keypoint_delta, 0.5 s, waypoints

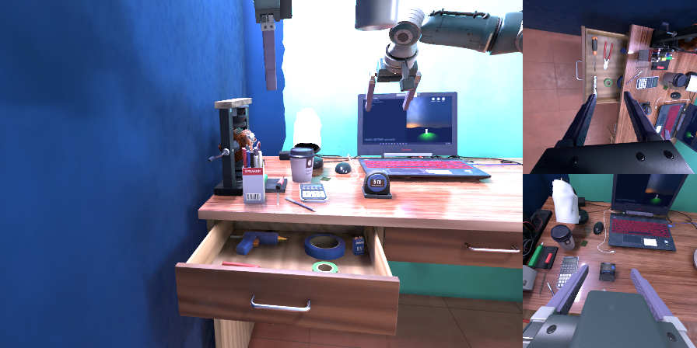R 319 54 884, 12 71 70, 99 0 -17, 80. L 17 -15 644, 5 96 27, -1 -27 96, 52. Camera 451, -1 25 97, 100 3 0

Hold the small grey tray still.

R500622500500501499500501499 L500622500500500500500500500
